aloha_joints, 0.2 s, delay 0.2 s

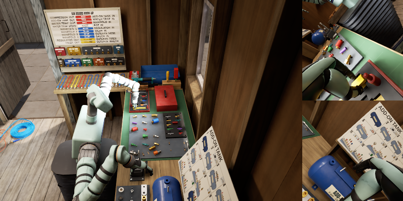R joints 3 95 58 117 138 -121 74, 387 -398 360, 0 0 -100, 100 0 0, 81, tips 13 -10 103, 18 89 104, 3 90 105. L joints 61 108 -92 81 -47 84 23, 337 547 36, 4 0 -100, 1 100 0, 6, tips 13 -25 104, 14 -50 105, 6 -37 53. Torso joints 162. Base. Camera 420 -1111 1359, 3 80 -60, 100 -6 -2
[1.063, 1.884, -1.602, 1.418, -0.824, 1.466, 0.404, 0.07, 0.013, -0.025, 0.104, 0.014, -0.050, 0.105, 0.006, -0.037, 0.053, 0.055, 1.660, 1.006, 2.046, 2.416, -2.107, 1.286, 1.00, 0.013, -0.010, 0.103, 0.018, 0.089, 0.104, 0.003, 0.090, 0.105, 0.162, 0.000, 0.000, 0.000]

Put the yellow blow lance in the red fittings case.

[1.064, 1.883, -1.600, 1.423, -0.824, 1.460, 0.411, 0.00, 0.016, -0.037, 0.101, 0.015, -0.038, 0.101, 0.006, -0.038, 0.052, 0.055, 1.660, 1.006, 2.046, 2.416, -2.107, 1.286, 1.00, 0.013, -0.010, 0.103, 0.018, 0.089, 0.104, 0.003, 0.090, 0.105, 0.162, 0.000, 0.000, 0.000]
